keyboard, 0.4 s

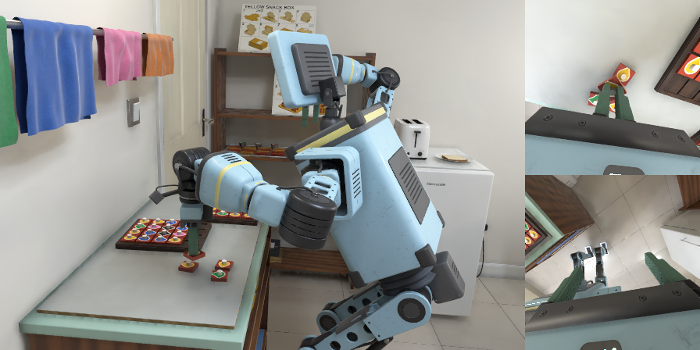R 194 259 1730, 0 100 0, 43 0 90, 110. L -150 459 982, 0 100 0, -4 0 100, 10. Base. Camera 1392, 1 27 96, 100 -3 0

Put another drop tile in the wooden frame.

L> a9 w110 e21 x10
